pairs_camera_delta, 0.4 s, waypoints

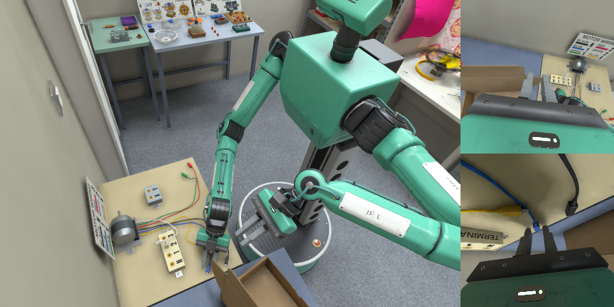R -76 393 996, -19 97 14, 97 20 -11, 22. L 33 204 692, -73 65 23, -44 -70 57, 17. Base. Camera 1034, 5 -66 -75

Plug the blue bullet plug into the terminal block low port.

R: position x=-1 y=+5 z=+7 | L: position x=+0 y=+0 z=+0 | base forward=+0 left=+0 turn_left=+0.0
